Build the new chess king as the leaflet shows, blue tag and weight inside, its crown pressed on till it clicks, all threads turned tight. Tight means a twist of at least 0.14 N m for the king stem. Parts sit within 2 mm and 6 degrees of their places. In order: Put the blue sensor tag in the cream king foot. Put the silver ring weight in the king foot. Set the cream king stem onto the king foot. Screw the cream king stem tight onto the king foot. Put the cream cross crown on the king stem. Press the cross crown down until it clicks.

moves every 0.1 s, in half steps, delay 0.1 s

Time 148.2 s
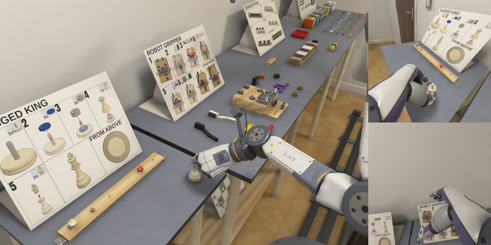C534 R532558523431566469448485584096t515488623i521606624m504606625r487607622l472604602e640545570 L513662434462572559583499555006t515468624i516440626m507455563r490457556l478458551e590612348

Lt500504500i500497500
Lt500506500i499493500m500500501r500501501l500500501
Lt500518499i499480499m500502504r500501504l500501504
Lt500514500i499483500m500503505l500501503
Li500489500m499500506r500501507l501502505
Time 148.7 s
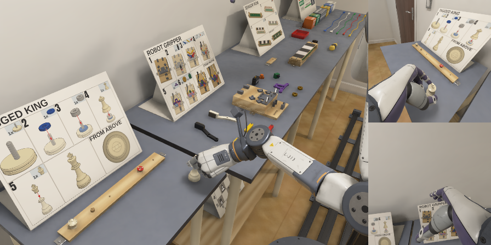C534 R532558523431566469448485584096t515488623i521606624m504606625r487607622l472604602e640545570 L513662434462572559583499555028t515483624i514423625m507457566r490459559l478459554e590612348

Lm499500506l500500503
Lm499499506r500501505l500500503
Lm500500504r500500502l500500502
hold
L504500496r500500501
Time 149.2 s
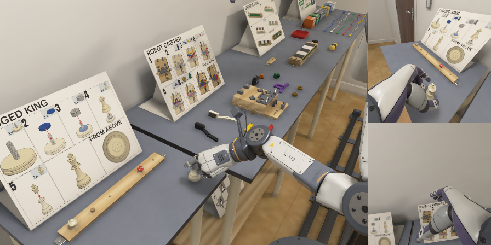C534 R532558523431566469448485584096t515488623i521606624m504606625r487607622l472604602e640545570 L513662434462572559583499555033t515486624i515420626m506456574r490460565l478460558e590612348

L510494485l501500501
L519486472
L526478461l501501501
L529466456e514460450
L529448452e509450443
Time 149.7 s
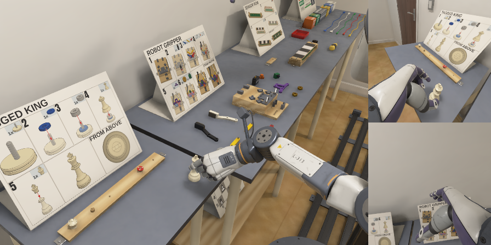C534 R532558523431566469448485584096t515488623i521606624m504606625r487607622l472604602e640545570 L518657427462572559583499555033t515486624i515420626m506456574r490460566l479461560e594607340

L529434452e507444441
L529428456e509442443
L526434463e506444451
L521448469e506452461
L514464478
